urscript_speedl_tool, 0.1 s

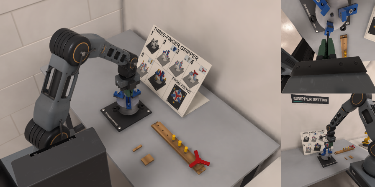R -65 975 958, -1 100 0, 84 1 54, 4. Base. Camera 1162, -1 72 70, 100 1 0

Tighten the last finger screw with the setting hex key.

speedl(in_tool([0.000, 0.001, 0.005, 0.00, 0.00, 0.00]), a=5)
rq_move(255)
set_base([0.000, 0.000, 0.00])
